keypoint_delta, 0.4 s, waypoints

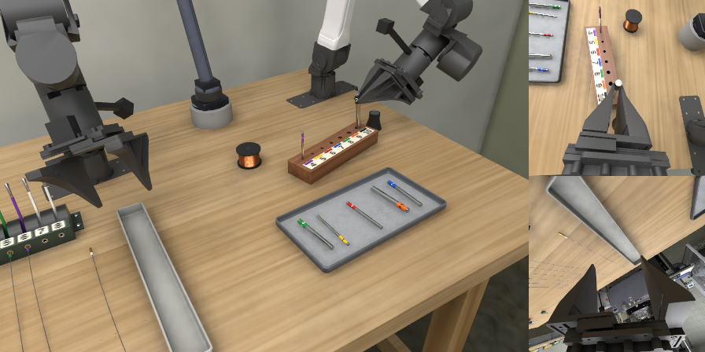R -220 343 468, 28 88 -39, 96 -26 11, 75. L 176 359 776, -68 67 -30, -39 1 92, 9. Camera 1309, -3 57 82, 100 5 0

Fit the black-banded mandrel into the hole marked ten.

R500499498500502504500501503 L497502499504500493497501509
